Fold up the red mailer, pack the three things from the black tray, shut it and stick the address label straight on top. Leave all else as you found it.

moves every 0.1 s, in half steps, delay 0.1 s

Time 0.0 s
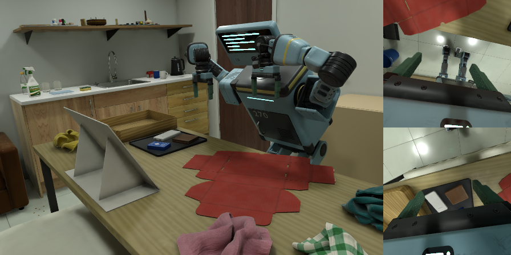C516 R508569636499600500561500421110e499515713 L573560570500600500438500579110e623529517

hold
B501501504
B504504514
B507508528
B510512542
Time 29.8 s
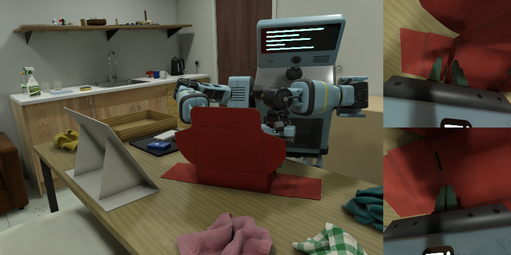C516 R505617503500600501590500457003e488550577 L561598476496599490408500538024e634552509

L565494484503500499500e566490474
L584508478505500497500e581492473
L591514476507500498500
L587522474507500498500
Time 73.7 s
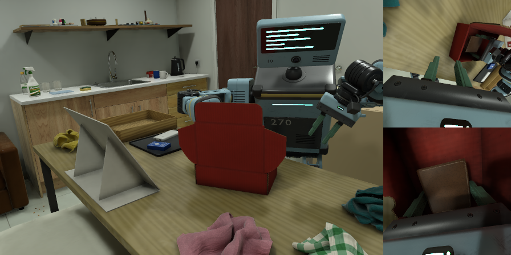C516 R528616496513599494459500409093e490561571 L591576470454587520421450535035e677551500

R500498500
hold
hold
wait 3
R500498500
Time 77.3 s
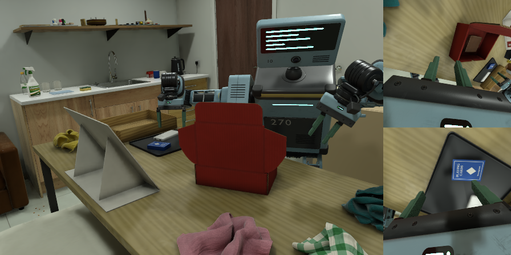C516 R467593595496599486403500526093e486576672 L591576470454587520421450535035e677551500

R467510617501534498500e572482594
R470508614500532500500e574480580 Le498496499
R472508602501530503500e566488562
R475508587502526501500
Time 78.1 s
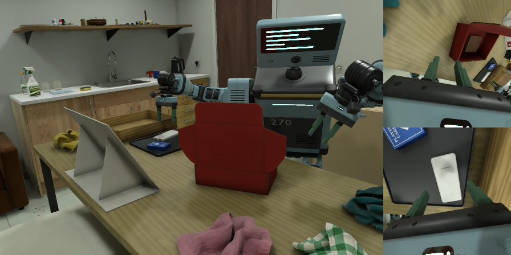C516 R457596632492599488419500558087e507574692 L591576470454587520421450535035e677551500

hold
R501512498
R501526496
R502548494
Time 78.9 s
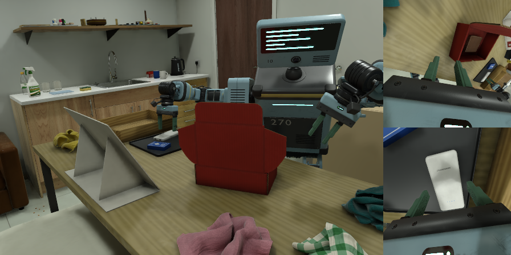C516 R457609631492599489419500558087e509577694 L591576470454587520421450535035e677551500

R497526497500500500500
R499512497500500500493
hold
R501500498500500500493
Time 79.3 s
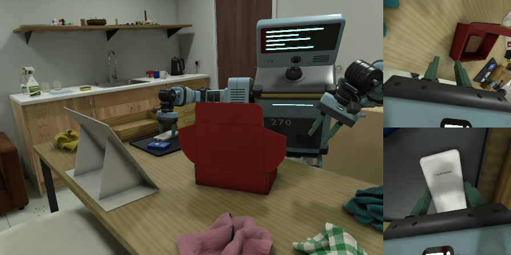C516 R456616630492599489419500559073e510578694 L591576470454587520421450535035e677551500

R500500500
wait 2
R500500500500500500493
R500498500500500500504
R500486500
R500468500
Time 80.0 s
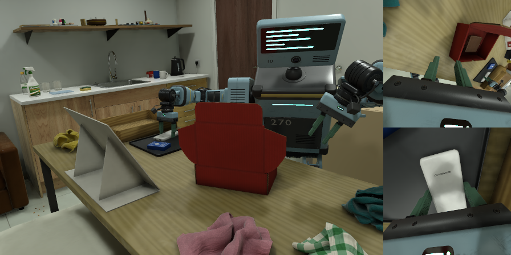C516 R456616630492599489419500559071e510578694 L591576470454587520421450535035e677551500

R500442500
R500424500
R500430500
R500450500
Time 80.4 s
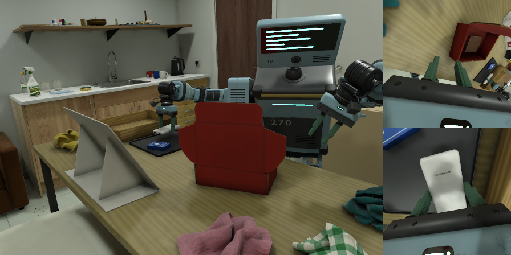C516 R457605630492599489419500559071e507576693 L590576470454587520421450535035e677551500

R500476500
R500492500
hold
hold
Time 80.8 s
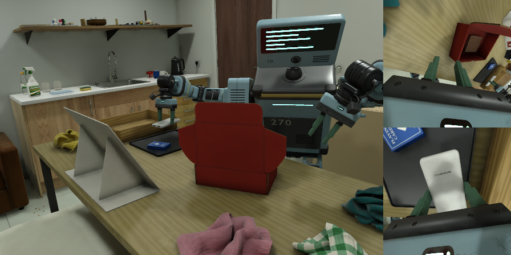C516 R457598630492599489419500559071e506575692 L590576470454587520421450535035e677551500

R500482500
R502464494
R513448473
R529442444500496500500
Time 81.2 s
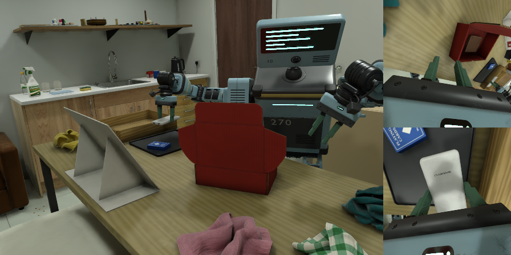C516 R457593629492599489420500559071e504574691 L590576470454587520421450535035e677551500

R547460419500480500500e456476462
R556484403500462500500e452482454
R561496396500450500500 L500500500
R559498395500446500500
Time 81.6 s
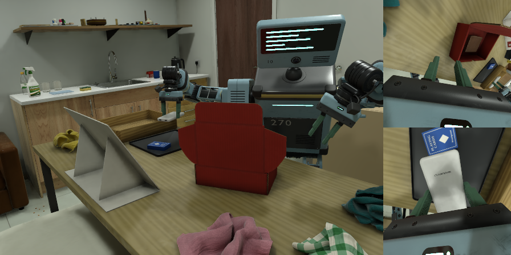C516 R469587608494599487408499538071e492569680 L591576470454587520421450535035e677551500

R559500395500446500500
R559500393498448499500
R561500394498448499500
R561498396500446500500
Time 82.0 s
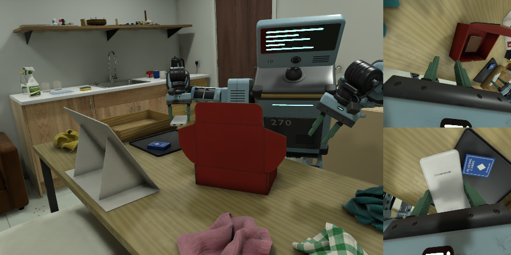C516 R481587585500599486400499499071e480567662 L590576470454587520421450535035e677551500

R559498395500446500500
R559498395500448500500
R559498395498448499500
R559498395498446499500
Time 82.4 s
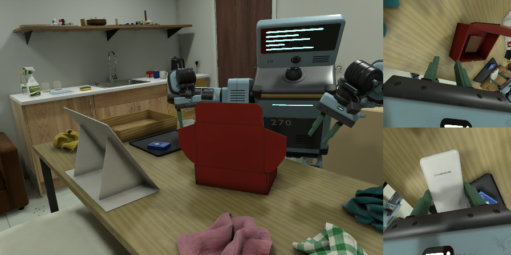C516 R492587564504599488407500465071e473564643 L590576470454587520421450535035e677551500

R559498395500446500500e497472385
R559500395500448500500e504476381
R559498395498448499500e516472385
R559500395498448499500e525468388
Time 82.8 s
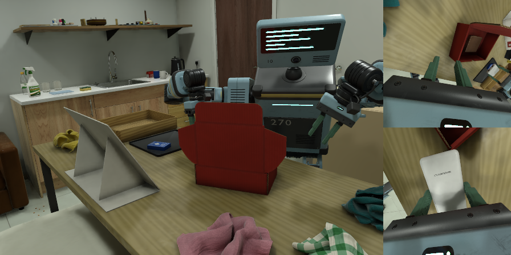C516 R505587541509599491428500431071e471559617 L590576470454587520421450535035e677551500

R557498395500448500500e535476385
R557498395500452500500
R557498395498470499500
R556500397e557470407
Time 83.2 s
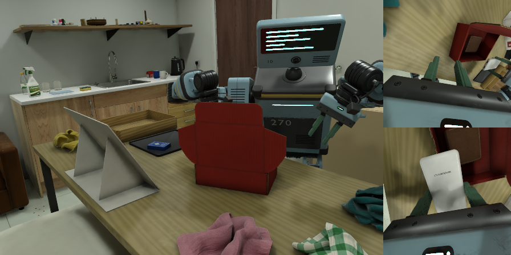C516 R518587518513599495458501409071e478554592 L590577470454587520421450535035e677551500

R554514398497500501500e560476415
R546532408e558498422
R529570440e531530451
R510596472e510544478
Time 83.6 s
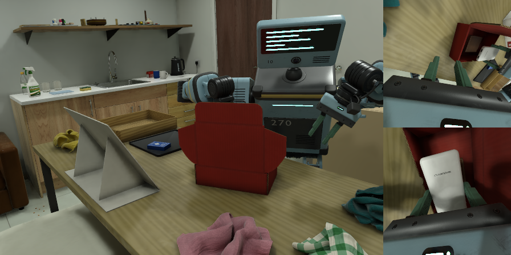C516 R530595497512599495460500408071e492552570 L591577470454587520421450535035e677551500

R499584491e495540496
R496562499
R497540501
R499530502500500500511
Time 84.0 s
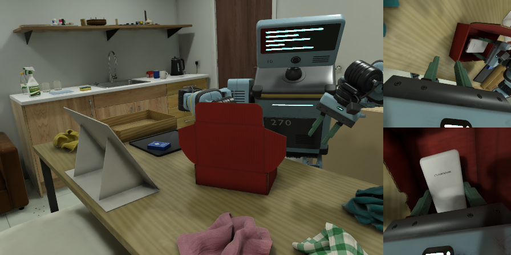C516 R530610496513599494459500409071e491559570 L590577470454587520421450535035e677551500

R499516502
hold
hold
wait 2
R498482499
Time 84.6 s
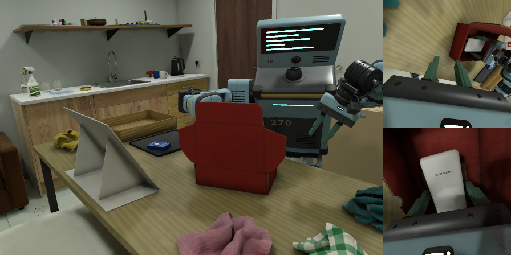C516 R530612496513599494459500409082e491560570 L590576470454587520421450535035e677551500

R498462499
R499430502e504472501
R492406506e503462505 Le498500499
R466406520e491460520
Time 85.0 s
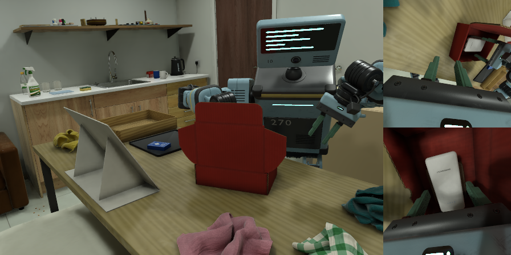C516 R529601496513599494459500409082e492556570 L590576470454587520421450535035e677551500

R437426538500502500500e471472543 Le503498503
R413458553e456492561
R400482559e452504568
R397498562e454508575
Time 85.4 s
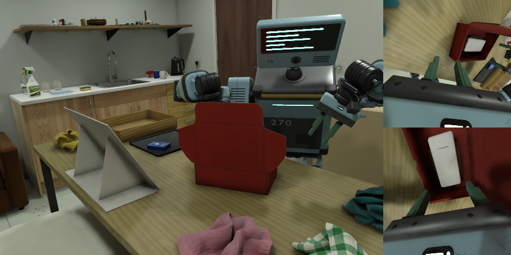C516 R514588505512599494459499409082e486550579 L590576470454587520421450535035e677550500

R397498562e460506575
R400500565e464514574
R403498569e469514574
R412504580e471516579
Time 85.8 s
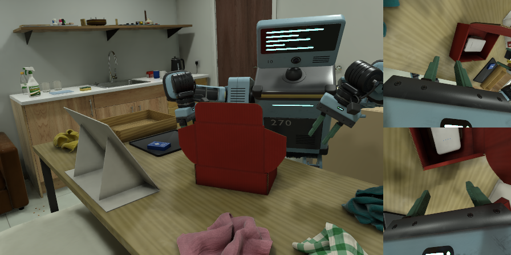C516 R490587521512599494459499409082e476553599 L590576470454587520421450535035e677550500

R421508589e474520590
R431512597501500498500
R438514602
R440516602
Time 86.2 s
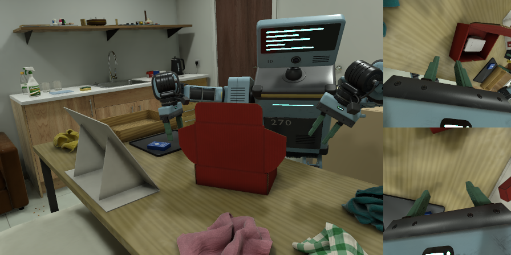C516 R476589539513599494458499409082e472556614 L590576470454587520421450535035e677550500

R439514604502500501497
R439516604
R440516602
R442514603
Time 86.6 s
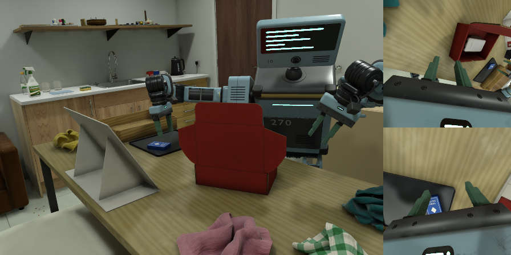C516 R463592562512599494458500409079e472561635 L590576470454587520421450535035e677551500

R443514601500502500500
R446514591
R452512579
R467508554
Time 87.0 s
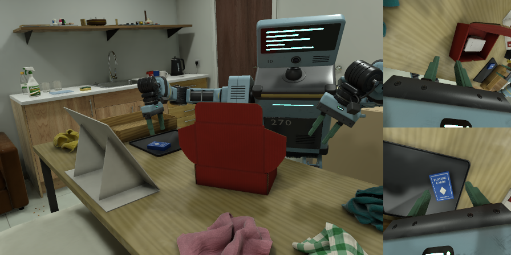C516 R450596585512599494458499409079e476568653 L590576470454587520421450535035e677551500

R480504533
R492502516
hold
hold
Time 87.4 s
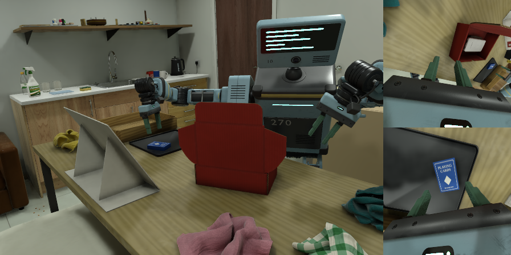C516 R448596589512599494457500410079e477570655 L591576470454587520421450535035e677551500

hold
hold
R501508498e499494504
R503518497
R505532497
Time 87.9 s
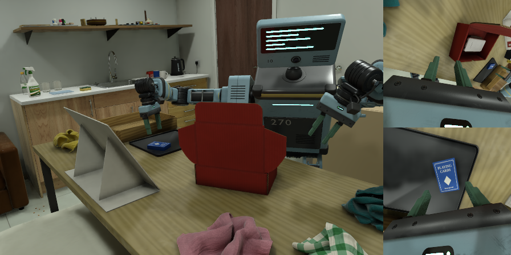C516 R448597589512599494457500409079e477569656 L590576470454587520421450535035e677550500

R508546496
R509552497
R509554497500502500500
R507550498
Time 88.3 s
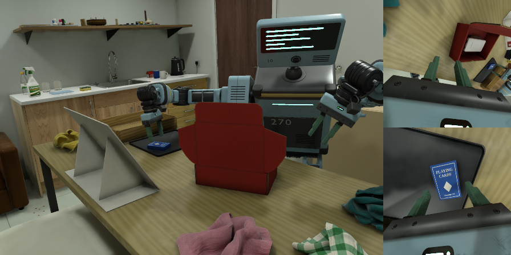C516 R450609588512599494457500410079e478570659 L590577470454587520421450535035e677550500

R505544497500500500493
R503530499
R503518499500500500493
R502508501
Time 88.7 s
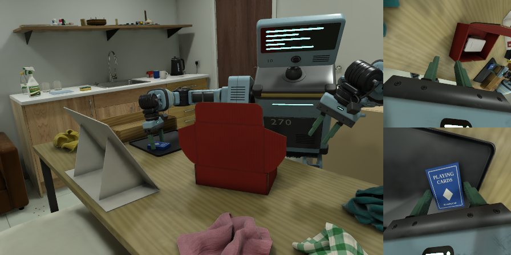C516 R450615588512599494457500410067e479571659 L590576470454587520421450535035e678550500

R500504500500500500493
R500500500
R500500500500500500493
hold
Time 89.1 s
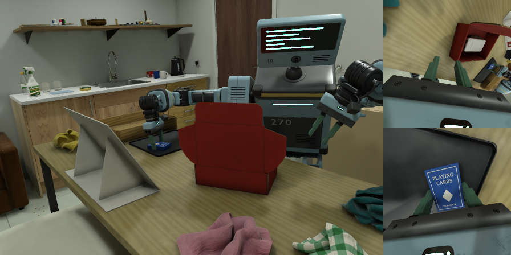C516 R450616588512599494457500410062e479571660 L590576470454587520421450535035e678550500

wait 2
R500498500
R500486500
R500468500
R501442498
R499424497
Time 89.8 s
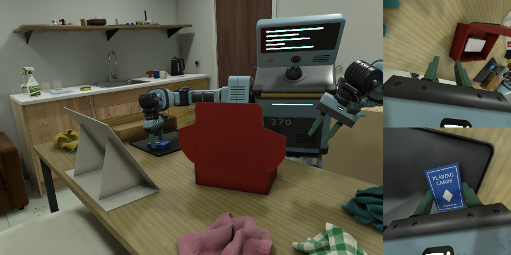C516 R450611588512599494457500410062e478571659 L590576470454587520421450535035e678550500

R500432500
R500452500
R500474500
hold
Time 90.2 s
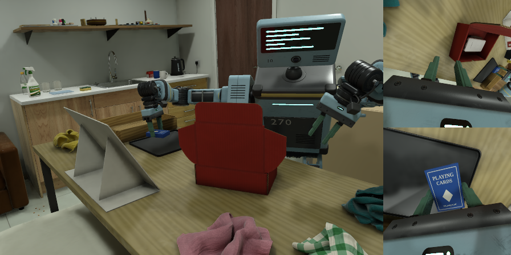C516 R450599588512599494457500410062e477570657 L590576470454587520421450535035e678550500

hold
hold
R500482500
R504464495
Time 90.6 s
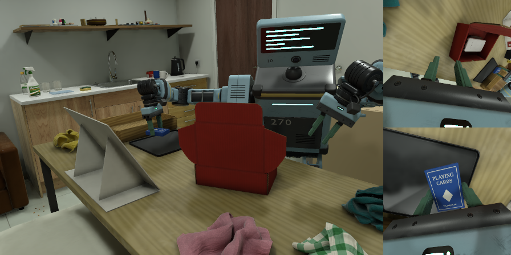C516 R450598588512599494457500410062e477570656 L590576470454587520421450535035e678550500

R522446474
R542442451
R562460428
R576486414
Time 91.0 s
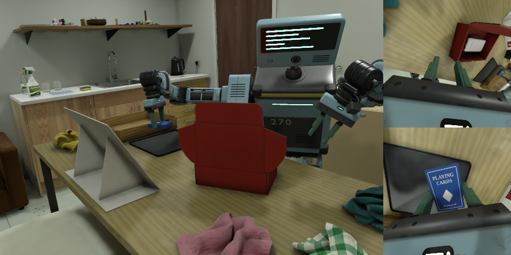C516 R457587580512599494457500410062e475567651 L590576470454587520421450535035e677550500

R581498409e486480440
R584500408e488482430
R582500407501498498500e490480423
R580498407e494478418
